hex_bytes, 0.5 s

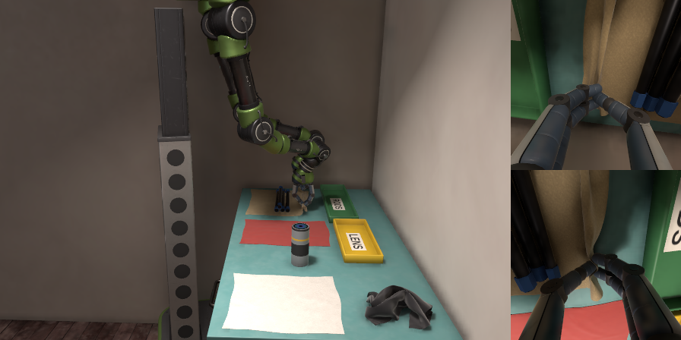R 204 655 1718, 8 100 0, 99 -8 -5, 0, tips 0 -8 146, 12 3 147, -12 3 146. L 218 654 1918, 8 100 0, -99 8 6, 0, tips 0 4 143, 12 0 145, -12 1 146. Base. Camera 1491, 0 28 96, 100 1 0

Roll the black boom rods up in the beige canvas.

8057D977D77E8007FFFFF8008008008008008008008008007FE83477D87C803809FED8008258208007D08168007B281C800800800
